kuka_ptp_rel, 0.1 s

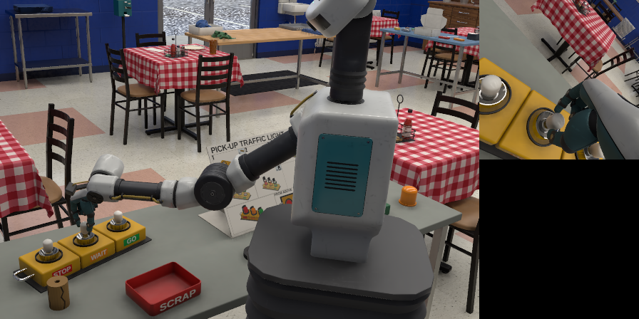R joints 46 -2 42 -23 -57 38, 674 -263 102, 0 0 -100, 87 -50 0, 16, tips 13 25 125, 18 68 126, 7 45 66, -10 42 58, -22 41 53. Torso joints 450. Base. Camera 20 985 854, 16 -92 -37, -98 -18 4

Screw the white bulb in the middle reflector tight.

GRIP(8.7)
SET_thumb({thumb_x -4.3, thumb_y 3.7, thumb_z 0.1})
SET_index({index_x 3.0, index_y -3.6, index_z 0.1})
SET_middle({middle_x 0.0, middle_y -0.1, middle_z 1.7})
SET_ring({ring_x 0.0, ring_y 0.2, ring_z 1.2})
